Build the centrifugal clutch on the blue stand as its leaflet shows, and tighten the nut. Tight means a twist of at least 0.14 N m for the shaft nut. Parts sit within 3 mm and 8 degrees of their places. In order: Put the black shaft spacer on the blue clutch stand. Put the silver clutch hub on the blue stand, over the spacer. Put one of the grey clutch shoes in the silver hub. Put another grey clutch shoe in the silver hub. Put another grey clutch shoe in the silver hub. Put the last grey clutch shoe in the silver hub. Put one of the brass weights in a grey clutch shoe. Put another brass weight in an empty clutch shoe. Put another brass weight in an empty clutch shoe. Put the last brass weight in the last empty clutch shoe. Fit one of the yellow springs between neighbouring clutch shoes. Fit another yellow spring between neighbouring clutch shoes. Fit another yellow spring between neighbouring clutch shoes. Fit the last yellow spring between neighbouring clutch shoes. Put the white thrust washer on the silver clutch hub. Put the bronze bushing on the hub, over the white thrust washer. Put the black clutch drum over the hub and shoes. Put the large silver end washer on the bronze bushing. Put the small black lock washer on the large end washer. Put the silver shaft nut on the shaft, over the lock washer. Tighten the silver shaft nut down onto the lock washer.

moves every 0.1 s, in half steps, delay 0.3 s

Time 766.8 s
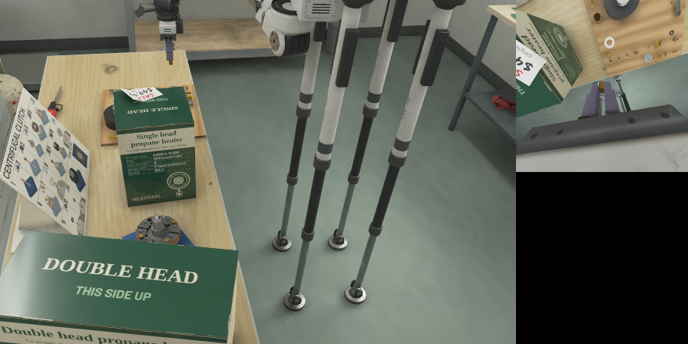C539 R440673596500600500485501599010e483629674

R498496386500490500500
R500500384500488502500
R500500384498488502500
R498500386498490500500e444494405
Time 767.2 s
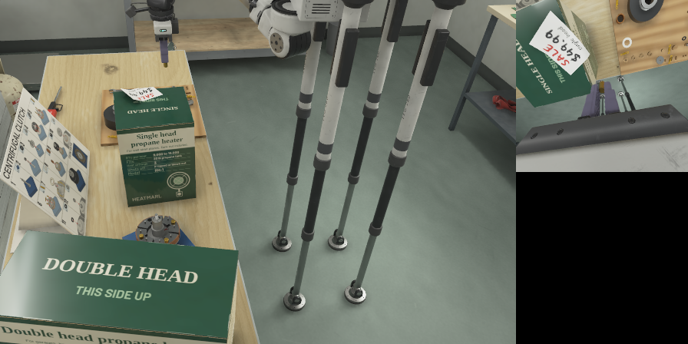C539 R439669573501600500478500597010e469622658

R498502388498490500500e450498401
R500502388500490500500e458496399
R500500386500490500500e464498393
R500500386498490502500
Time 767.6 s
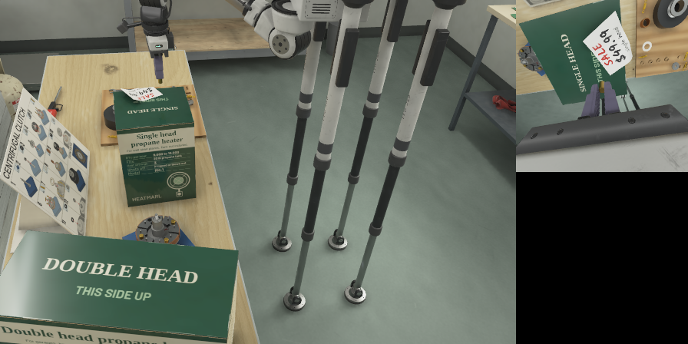C539 R439669549501600499470501595010e456620637

R500502388498490502500
R498502388500488500500
R498502386500488500500
R498504386498490502500
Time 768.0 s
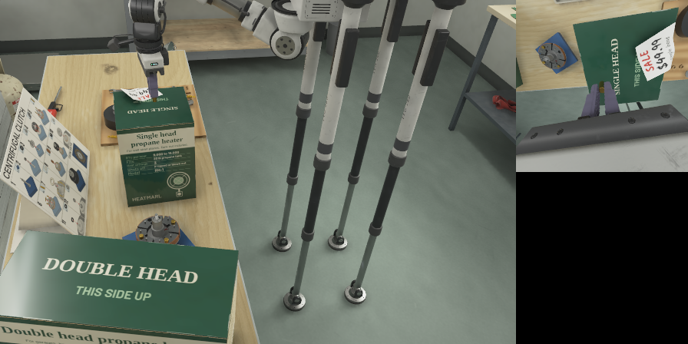C539 R439669524501600499463501593010e450620614

R500510390498490502500
R500534402500490500500
R498562416500490500500
R497588438498490502500
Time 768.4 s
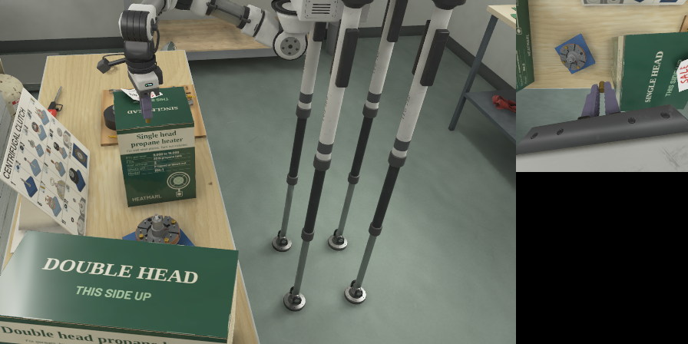C539 R439670500500600499455501589010e450622589

R497604458498490502500
R499610472498488500500
R498612478500488500500
R498614484500490502500
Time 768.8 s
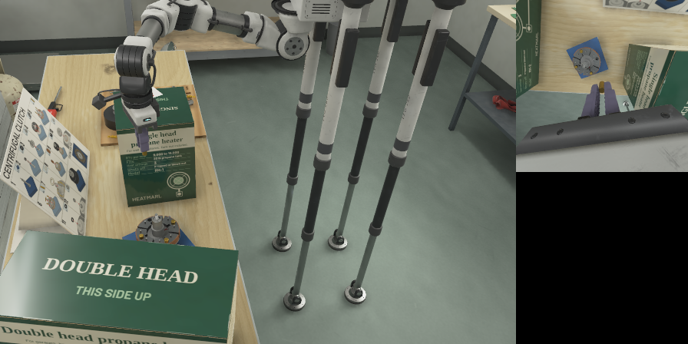C539 R439687486500600499448501586010e450632575

R500612490500490500500
R500604498
R500594500498498500500
R500576500
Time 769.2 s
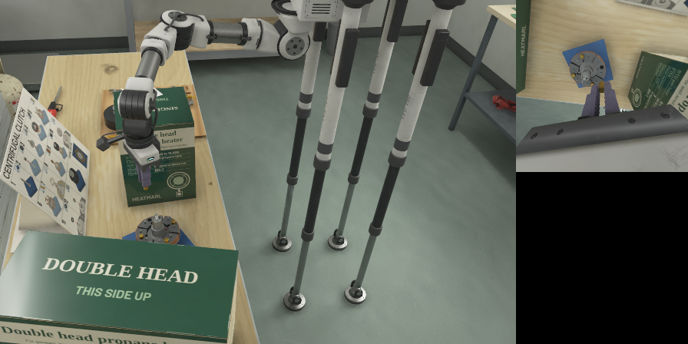C539 R439711482500600500441501581010e449644571

R500558500
R500538500
R502524502
R500510500
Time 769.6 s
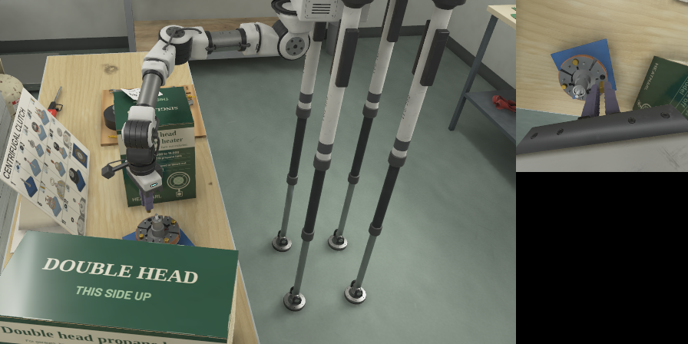C539 R438728482501600499441501581010e448653570

hold
R500500500
hold
hold
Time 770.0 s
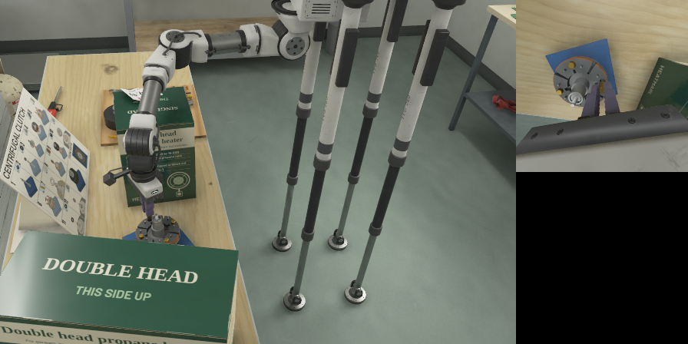C539 R439731482501600499441501581010e448654570

R500500500
R500504500
R500510500502500500500
R500512500
R500512500
R498512500
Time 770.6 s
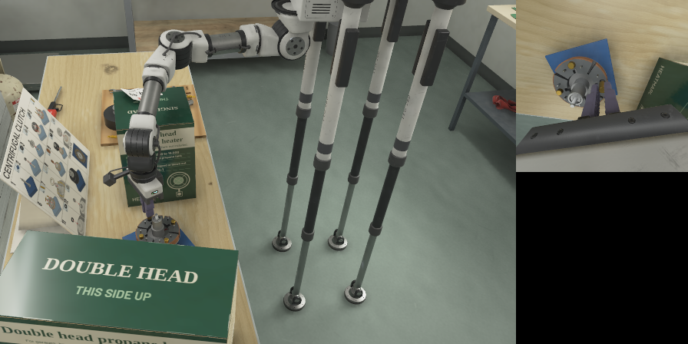C539 R439732482501600499441501581010e448655569

R500512500
R500512500
R500512500
R500510500
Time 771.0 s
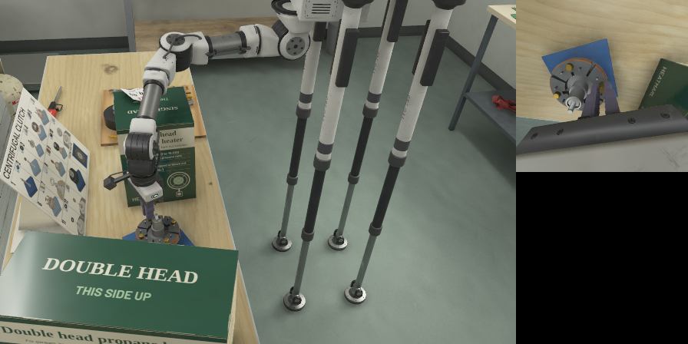C539 R439735482501600499441501581010e449656569

R500510500
R500510500
R500508500
hold
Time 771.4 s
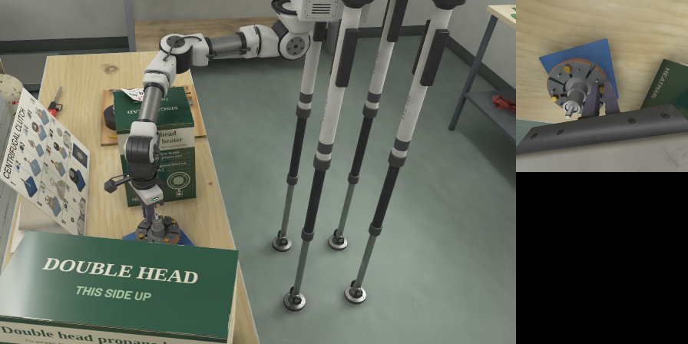C539 R439737482501600499441501581010e449657569

hold
R500502500500500500510
R500502500500500500508
hold
R500502500
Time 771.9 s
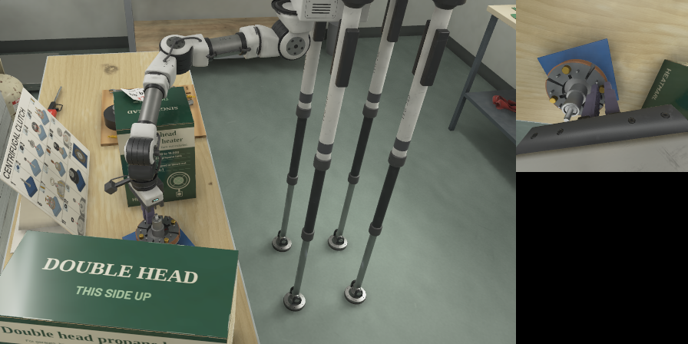C539 R439738482500600499441501581010e449658569

hold
hold
hold
hold
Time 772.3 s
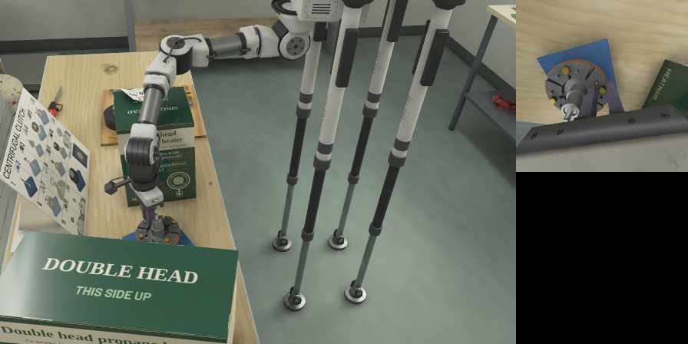C539 R439738482500600499441501581018e449658568

R500490500
R500474500
R500452500
R500430500
R500408500
R500394500500502500500
R498388504500506500500
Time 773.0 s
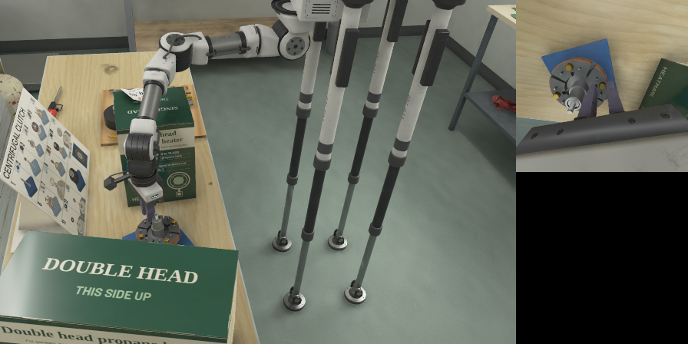C539 R439731482500600499441501581018e448653570

R494388510500510500500
R490388518500512500500
R490390524500510498500
R487394532500510498500
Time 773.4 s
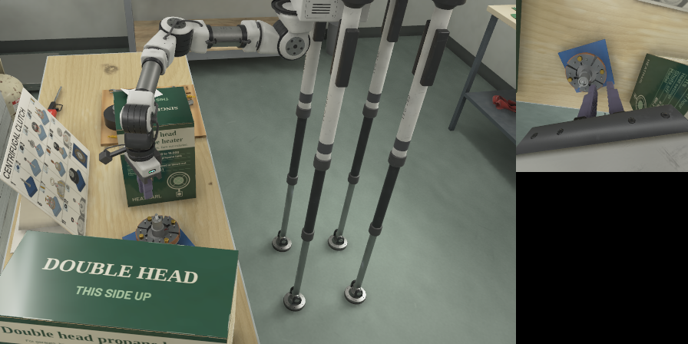C539 R438708482500600499443501582018e449641572

R481400540502510500500
R473418559502510500500
R462442579500510500500
R456470595500510500500
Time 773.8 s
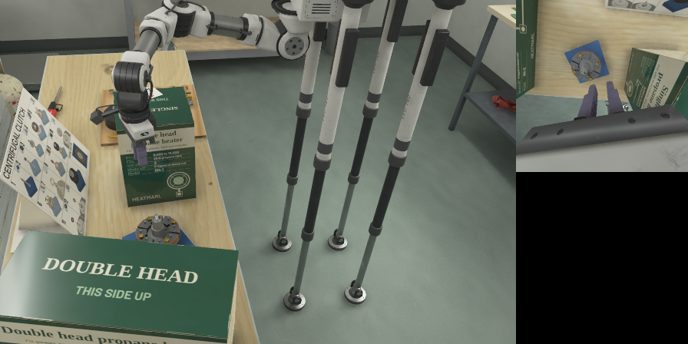C539 R436685488500600499450501587018e450629578

R454488601500510498500
R452498603500510498500e490504588
R452500603500510500500
R452502603502512500500
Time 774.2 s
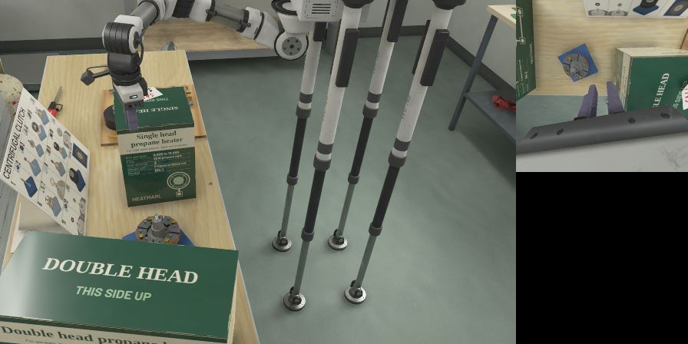C539 R428674506500600499457501590018e448624596

R454500603502512500500
R454500603500510500500
R454500603500510500500
R452500603500510498500
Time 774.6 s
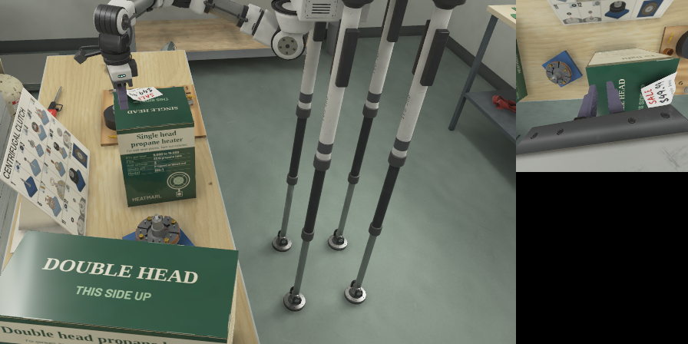C539 R418674528500600499464501593018e448625615

R452500603500510498500
R454502603500510500500
R454502603502510500500
R454502603502510500500
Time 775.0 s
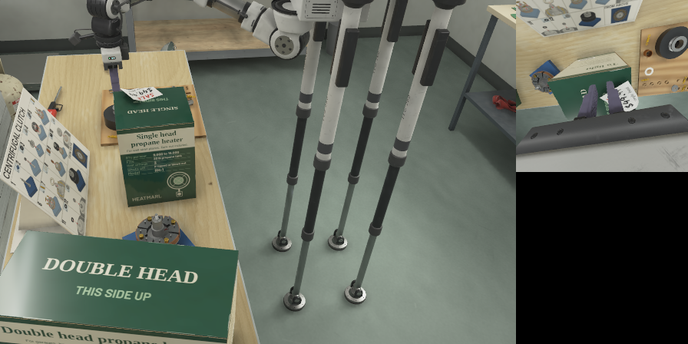C539 R408674550501600499471501596018e452625631

R454510601500510500500
R458536591500512500500
R466564575502512500500
R475588554502510500500
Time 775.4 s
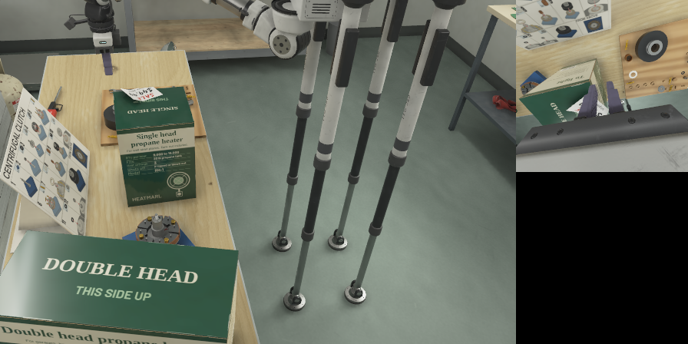C539 R398674573500600499479501598018e456627642

R483602538500510500500
R487608528500510500500
R487610526500510502500
R490610524500510502500
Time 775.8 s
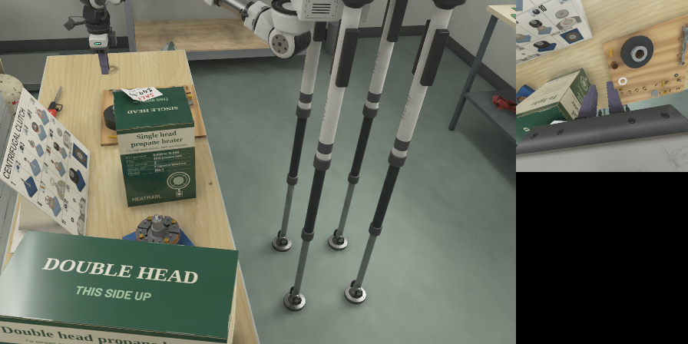C539 R391689587501600499487501599018e457636649

R492610524500510500500
R492612518502510500500
R494612512502510500500
R498604506500508500500
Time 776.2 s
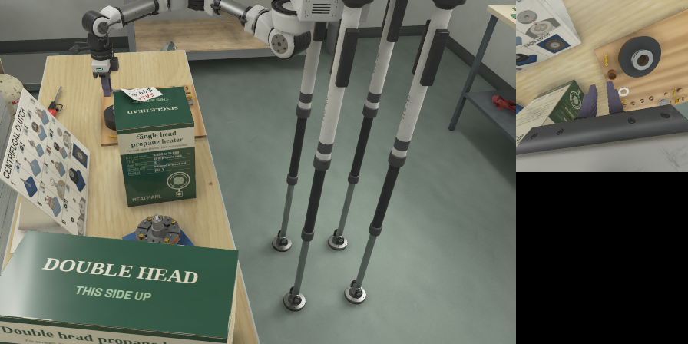C539 R389713593501600499494501600018e456647651

R500592504500506502500
R500576502
R500560500
R500540500500500500500
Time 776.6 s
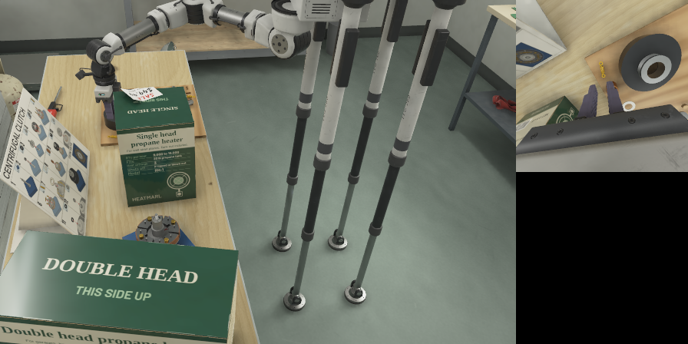C539 R387736595501600499501501600018e455658650

R500524500
R500510500
hold
hold
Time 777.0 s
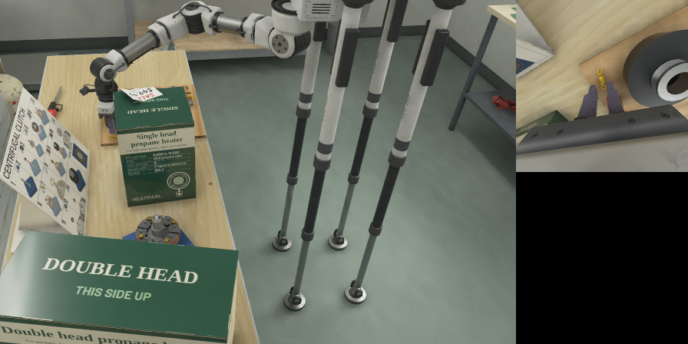C539 R387748595501600499502501600018e455663649

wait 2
R500502500
R498506500
R496508500
R496510500
R498512500e500514498
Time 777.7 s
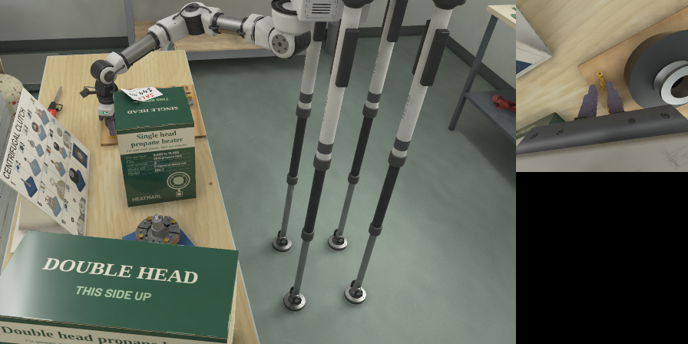C539 R387749595500600499502501600018e455664648

R498512500
R498510502
R500510502500500502500
R500512500
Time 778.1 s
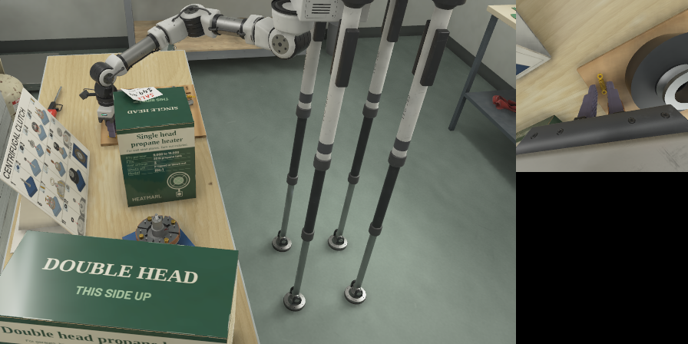C539 R387751595501600499502501600018e454666648

R500510500
R500506498
hold
hold
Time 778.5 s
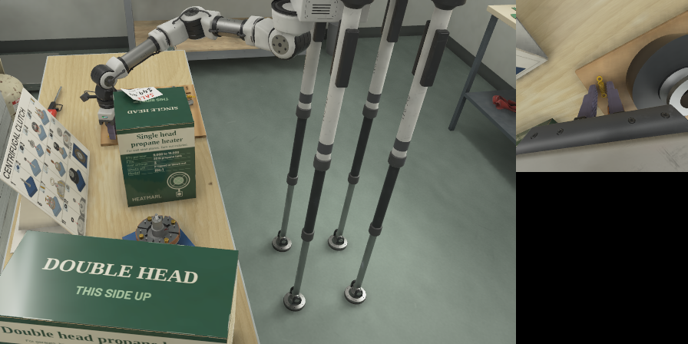C539 R386753595500600499502501600018e454667648

R500500500500500500482
hold
hold
hold
hold
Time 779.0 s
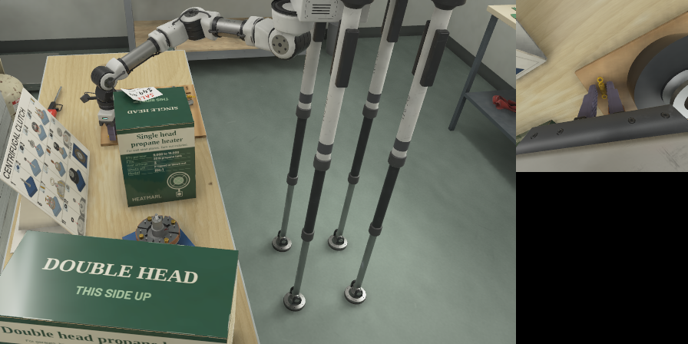C539 R386754595500600499502501600018e454667648

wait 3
R500490500
R500478500
R500456500
R500436500
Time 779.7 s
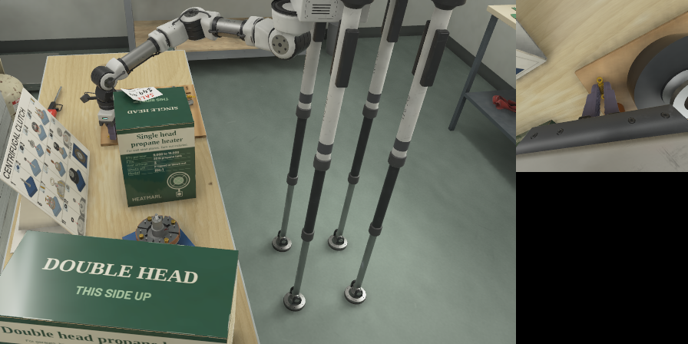C539 R387754595500600499502501600009e454667648

R498414502
R500400498
R502392496500502500500
R504392494
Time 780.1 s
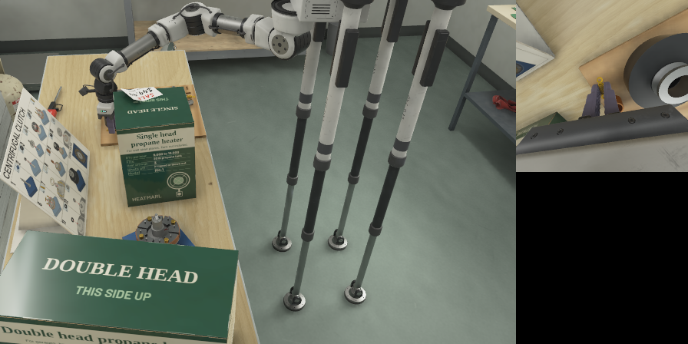C539 R387743595499600499502501600009e455660650

R504392488500502498500
R506394480
R508394476
R511396474500502500500
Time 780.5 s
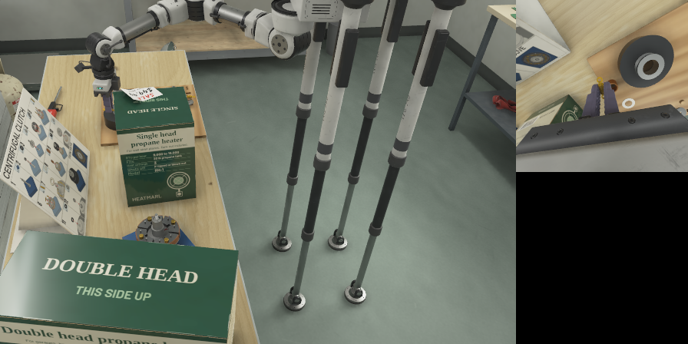C539 R387720594499600499503501600009e456647651

R513396474
R513396472
R515400464500502498500
R521410452
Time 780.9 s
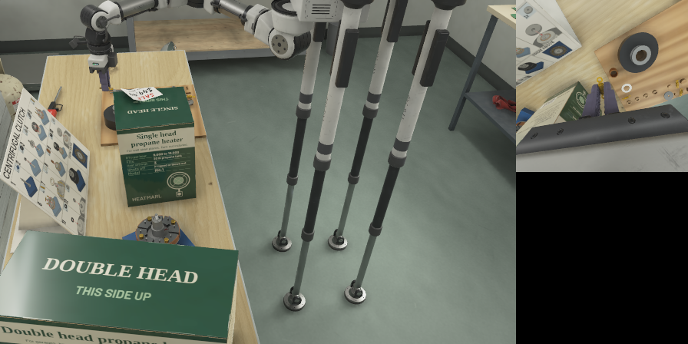C539 R389697589499600499504501600009e457636649

R529436431500502500500
R538464413
R542486403
R542496401
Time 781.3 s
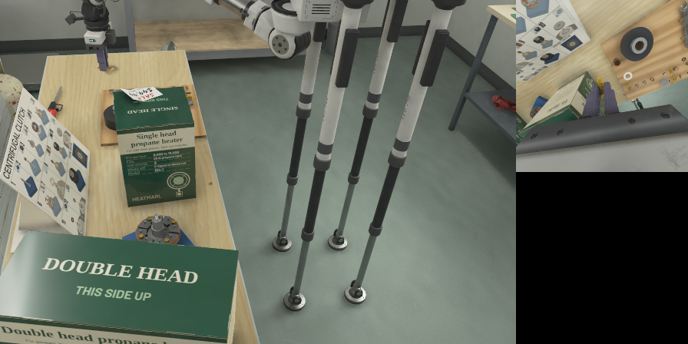C539 R393676580500600500505500600009e457626642

R542500399498502500500e479498448
R544500399e479500444
R544500401500502500500
R544500401500502500500
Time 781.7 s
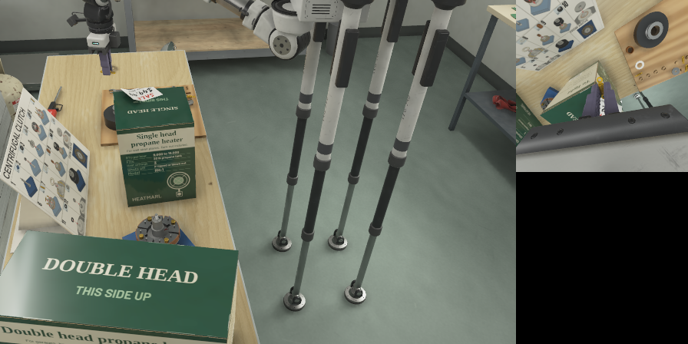C539 R402674560500600500506500600009e453624632

R544500401
R544500401500502500500
R544500401
R544500399
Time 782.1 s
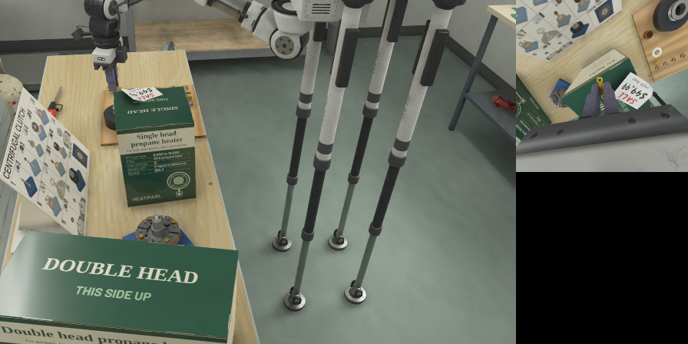C539 R411674538500600499508501600009e449623617

R544500399498502500500
R544502401
R544504401500502500500
R544508401
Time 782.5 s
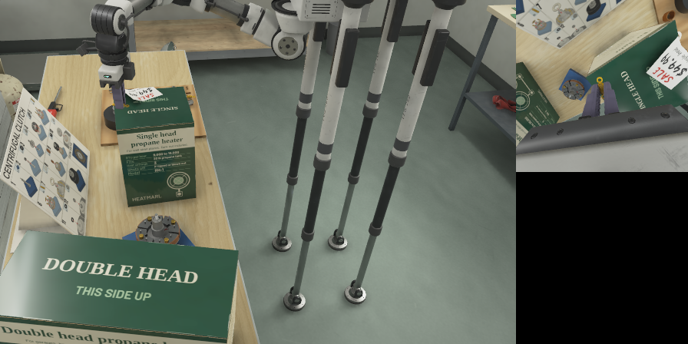C539 R421673516500600500509500600009e448622599

R542522405
R540540411498502500500
R536558419
R532570425500502502500
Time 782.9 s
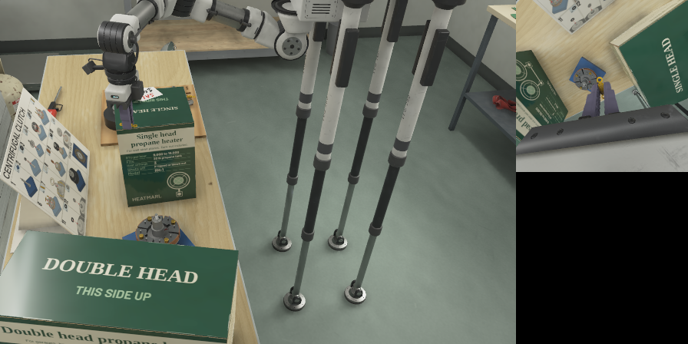C539 R430675495500600500510500600009e451624580

R531578431
R531582433
R527586439498502500500
R523588446
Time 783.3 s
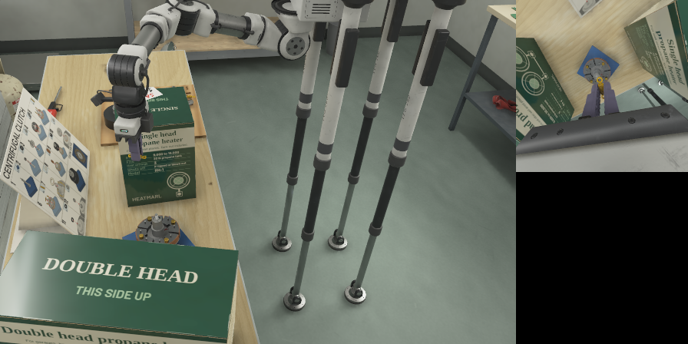C539 R438688478500600500511500599009e454633564

R519596460
R510600476500502500500
R504596488
R502588496
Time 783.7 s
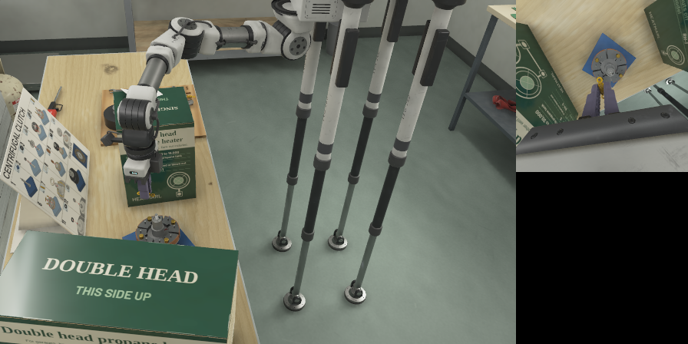C539 R443706465500600499512501599009e458644553

R502572500
R500554500
R500536500
R500522500
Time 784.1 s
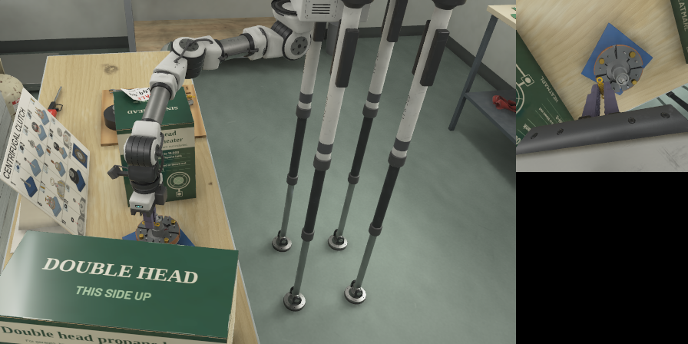C539 R444726463501600499513501599009e459654550

R500510500
hold
hold
hold
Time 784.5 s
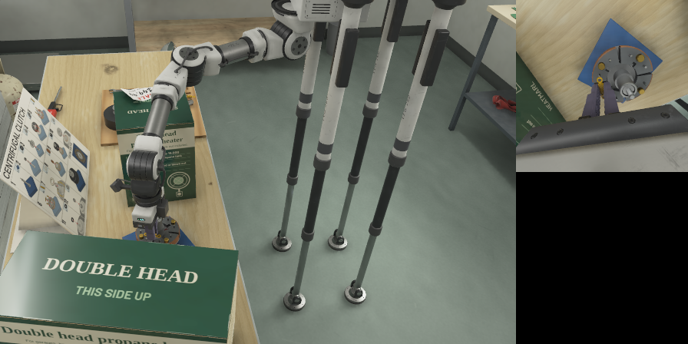C539 R444734463501600499513501599009e459657550

hold
R500502500
R500508500500498502500
R500512500
R500512498
R500510498
R500512500
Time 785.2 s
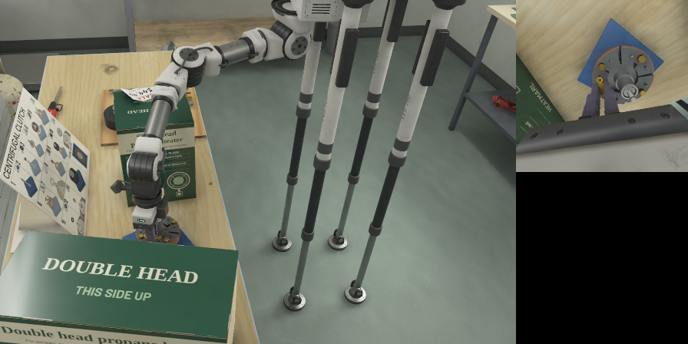C539 R444735463500600499512501599009e459657550

R500512502
R500508500
hold
hold
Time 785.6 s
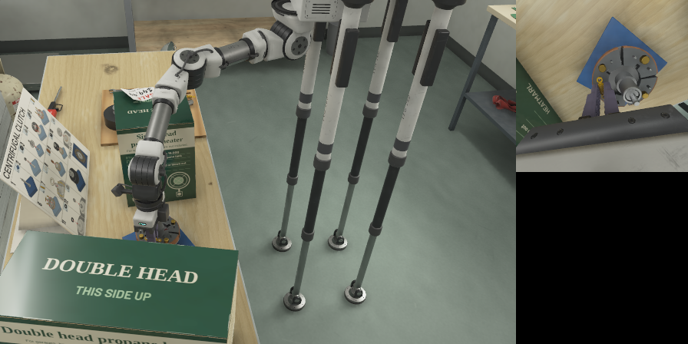C539 R444737462500600499512501599009e460659549

R500504500500500500510
R500504500500500500507
hold
hold
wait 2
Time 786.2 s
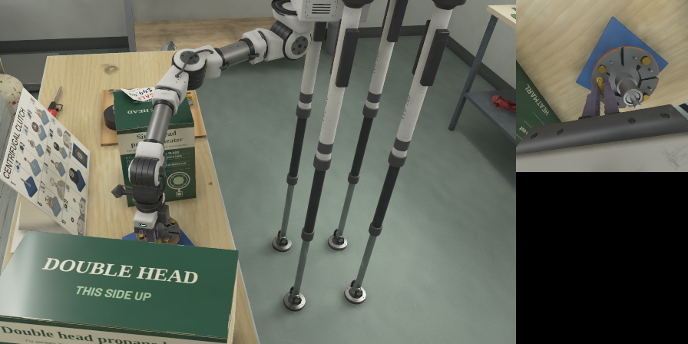C539 R444737462500600499512501599009e460659549

hold
hold
hold
hold
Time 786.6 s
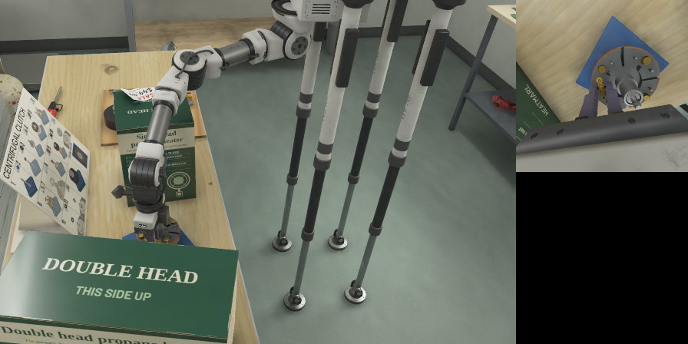C539 R444738462500600499512501599016e460659549

R500490500
R500476500
R500454500
R500436500
R498414500500502500500
R500400502500504498503
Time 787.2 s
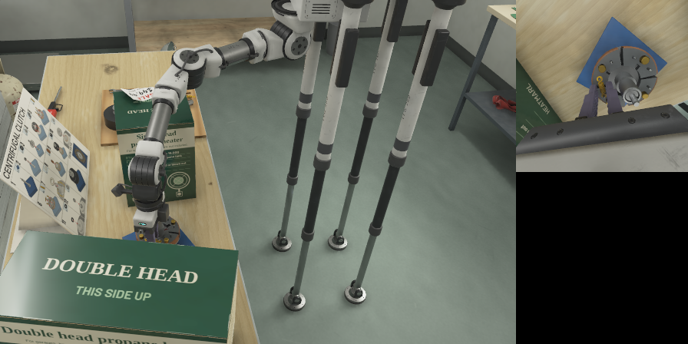C539 R444734462500600499512501599016e459656550

R500394512500510500500
R498396524500514500500
R497402540500516500500
R497410556500516498500
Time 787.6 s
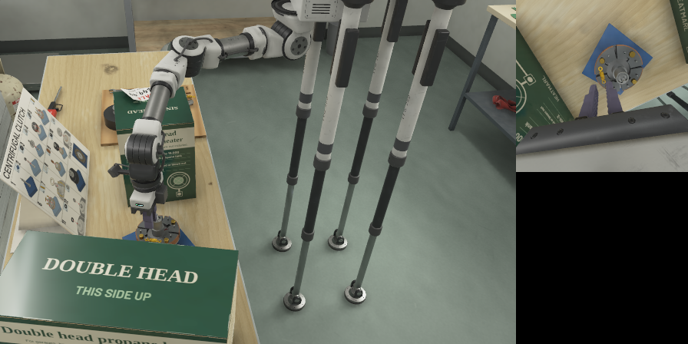C539 R444715463500600499514501599016e458645553

R495414568500516500500
R495418572500516500500
R494422576500516498500
R494426580502516498500e486460576
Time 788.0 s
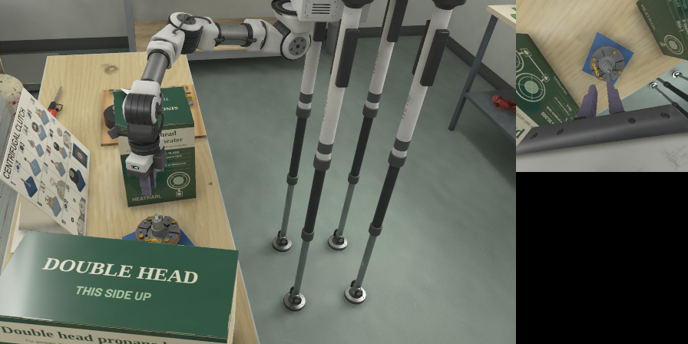C539 R444695473500600498526502596019e454632565

R494440588502516498500e480484584
R492456596500516500500e480492594
R490476604500516500500
R494490608502516498500e490498604
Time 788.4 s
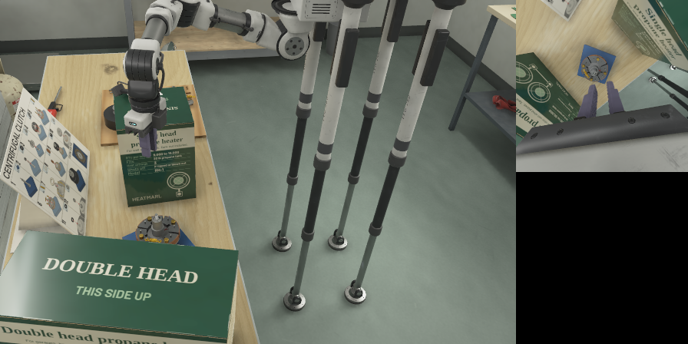C539 R443679490499600499538502593019e450624582

R494498610502516498500e490518606
R492500610500516498500e496518606
R490500610500518500500e508506608
R492500610500518500500
